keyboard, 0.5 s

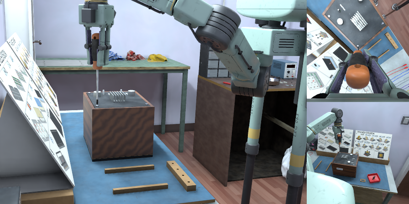R -155 132 1038, 1 100 0, 89 -1 -45, 29. Base. Camera 441, 1 24 97, 100 -4 0

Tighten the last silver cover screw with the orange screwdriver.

> d1 s1 q56 x29
